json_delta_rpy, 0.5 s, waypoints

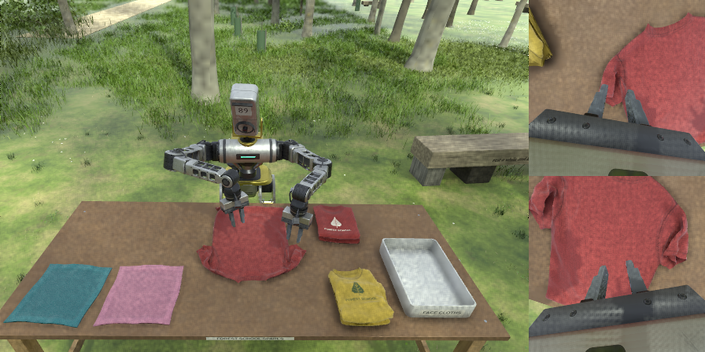R 493 -52 881, 12 13 -98, 47 -88 -6, 33. L 595 172 878, 11 -9 -99, -49 -87 2, 32. Base. Camera 1556 -31 1803, -84 7 -54, 7 100 2

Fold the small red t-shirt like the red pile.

{"right": {"position": {"x": -146.2, "y": 124.6, "z": -20.5}, "rotation": {"roll": -0.7, "pitch": 7.3, "yaw": -20.3}}, "left": {"position": {"x": -40.3, "y": 30.9, "z": -24.3}, "rotation": {"roll": 3.0, "pitch": 5.7, "yaw": 33.6}}}
